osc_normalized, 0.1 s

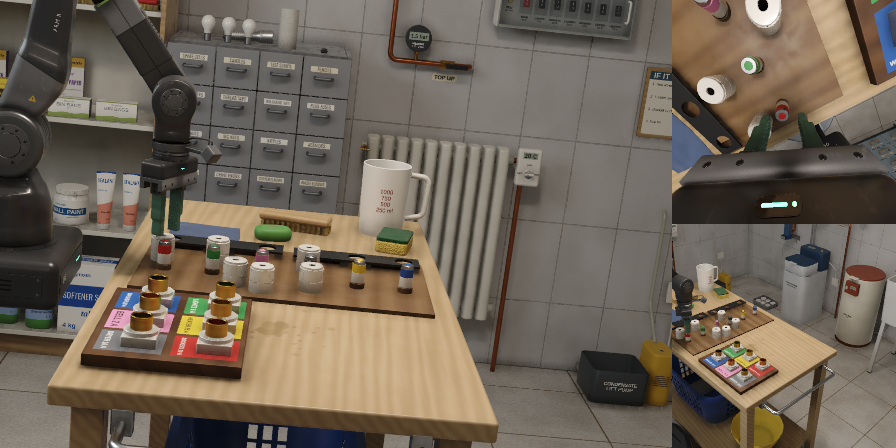R 339 -49 936, 0 -1 -100, -47 -88 0, 40. Base. Camera 502 -1957 1447, 7 97 -24, 99 -4 10

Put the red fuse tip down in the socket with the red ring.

[0.003, 0.004, -0.007, 0.000, 0.000, 0.000, 0.28, 0.000, 0.000, 0.000]
